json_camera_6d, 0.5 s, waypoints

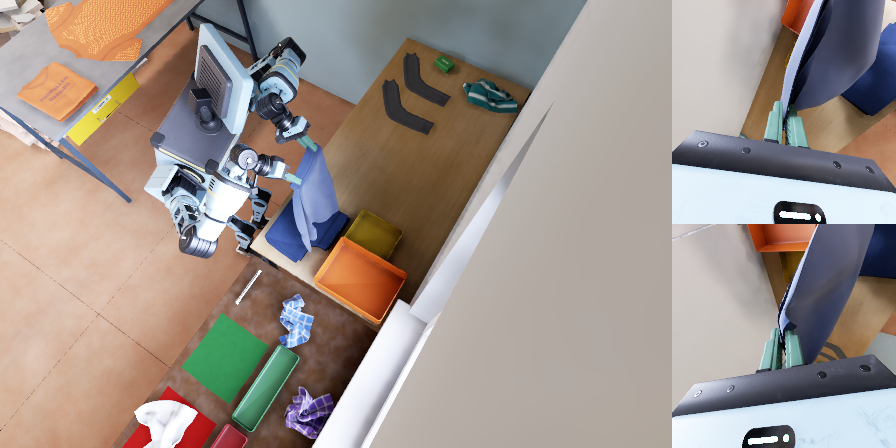R -134 -146 1385, 70 28 66, -65 -13 75, 7. L -83 -266 1434, 62 53 58, -72 9 69, 6. Base. Camera 1725, -3 -39 -92
{"right": {"position": [-0.134, -0.146, 1.385], "rotation": [-0.297, 0.951, -0.087, -0.648, -0.134, 0.750], "gripper": 0.007}, "left": {"position": [-0.083, -0.266, 1.434], "rotation": [-0.316, 0.842, -0.437, -0.719, 0.088, 0.689], "gripper": 0.006}, "base": [0.000, 0.000, 0.000]}

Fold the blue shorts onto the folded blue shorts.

{"right": {"position": [-0.134, -0.146, 1.385], "rotation": [-0.297, 0.950, -0.090, -0.648, -0.132, 0.750], "gripper": 0.006}, "left": {"position": [-0.083, -0.267, 1.433], "rotation": [-0.314, 0.843, -0.437, -0.719, 0.090, 0.690], "gripper": 0.004}, "base": [0.000, 0.000, 0.000]}
